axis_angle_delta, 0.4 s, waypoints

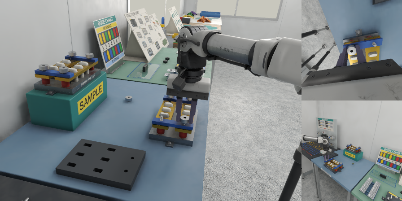R 585 64 83, 0 1 -100, 100 -7 0, 25. Base. Camera 596 683 429, 13 -89 -44, -99 -16 4

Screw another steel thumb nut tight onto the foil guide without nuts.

position: 0.0 0.0 -0.1; rotation: -0.01 0.01 -1.00 53.1; gripper: 0.0
base: 0.0 0.0 0.0
